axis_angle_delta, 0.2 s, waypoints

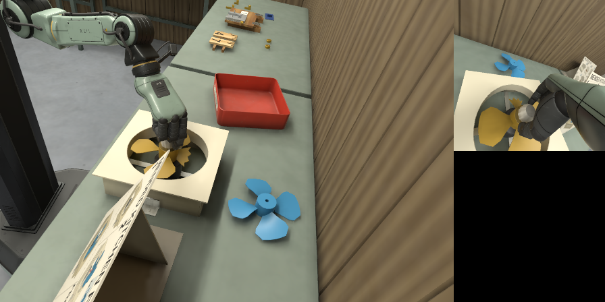R 494 -207 129, 0 0 -100, 68 -73 0, 28, tips 20 23 149, 19 89 150, 8 52 90, -13 48 79. Camera 596 -814 657, 6 74 -67, 99 5 15

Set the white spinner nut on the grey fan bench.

position: 0.1 0.0 0.0; rotation: 0.00 0.00 -1.00 14.2; index: 0.0 0.0 0.0; middle: 0.0 0.0 0.0; ring: 0.0 0.0 0.0
